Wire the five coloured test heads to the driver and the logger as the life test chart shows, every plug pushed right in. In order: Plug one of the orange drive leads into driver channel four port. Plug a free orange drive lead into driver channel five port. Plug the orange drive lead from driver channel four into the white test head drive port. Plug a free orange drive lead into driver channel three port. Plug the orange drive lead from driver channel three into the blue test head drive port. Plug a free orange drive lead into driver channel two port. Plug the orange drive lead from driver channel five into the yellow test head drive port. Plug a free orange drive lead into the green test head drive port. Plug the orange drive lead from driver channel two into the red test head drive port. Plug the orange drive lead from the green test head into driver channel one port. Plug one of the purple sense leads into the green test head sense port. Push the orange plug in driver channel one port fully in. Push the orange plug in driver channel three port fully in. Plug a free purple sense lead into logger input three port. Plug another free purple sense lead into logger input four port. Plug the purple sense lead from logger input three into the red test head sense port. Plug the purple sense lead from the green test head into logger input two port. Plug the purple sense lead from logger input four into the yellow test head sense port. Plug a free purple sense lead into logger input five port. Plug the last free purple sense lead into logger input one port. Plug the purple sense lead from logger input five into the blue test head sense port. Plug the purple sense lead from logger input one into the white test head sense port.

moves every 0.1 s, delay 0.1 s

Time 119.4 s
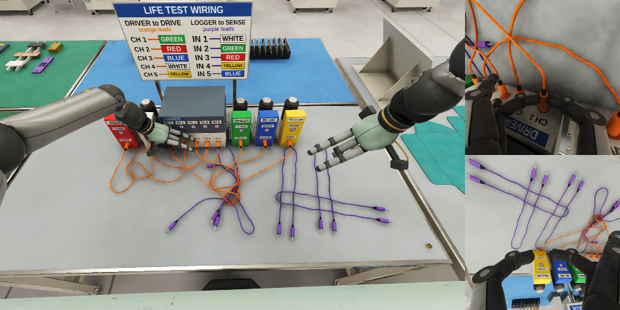C553 R572612339484597516406490469023t500479628i523602630m500520630r477603629e636540276 L439664386541590515409540510006t500514630i523422645m500491630r477423645e391571307 E498553

L507496504
L507496506501503499500
L506495508502504499500
L506495510502504500500
L506495510
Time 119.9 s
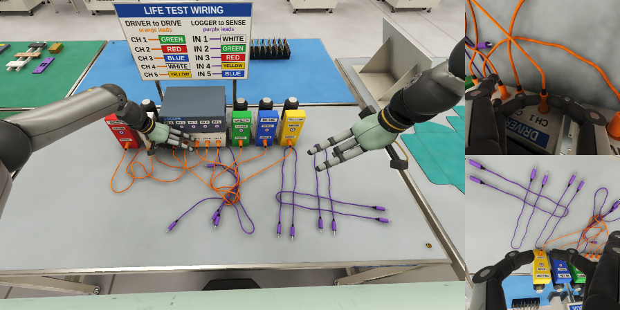C553 R572612340484597517406490469023t500479628i523602630m500520630r477603629e636540276 L440665387541590514409540512006t500514630i523422645m500491630r477423645e393571309 E498553

L507495510501503499500
L507495510
hold
L506495510500502500500
L506495506
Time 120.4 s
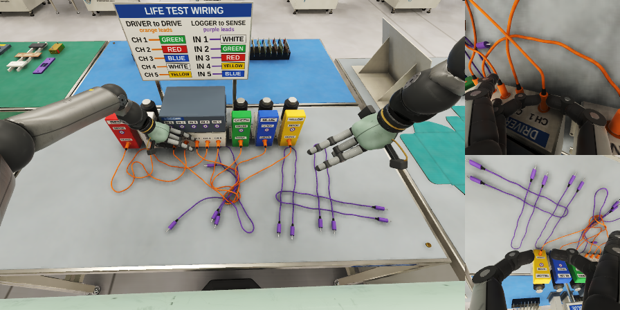C553 R572612340484597517406490469023t500479628i523602630m500520630r477603629e636540278 L440665388542590515409540513006t500514630i523422645m500490630r477423645e394571310 E498553

L507494503
L507495501
L507495500
hold
hold
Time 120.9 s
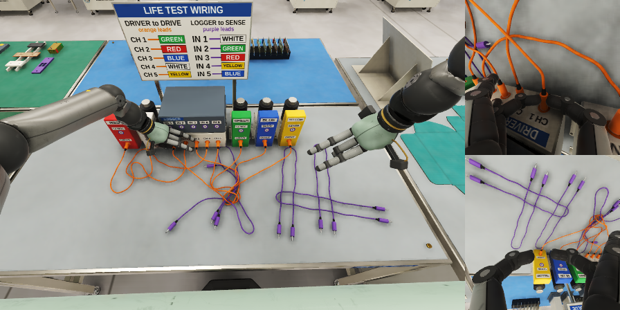C553 R572613340484597516406490469023t500479628i523602630m500520630r477603629e636540276 L439665387542590515409540513006t500514630i523422645m500491630r477423645e392571308 E498553

hold
hold
Lt500491494m500513492
Lt500501500m500501500
L507495500m500499500
hold
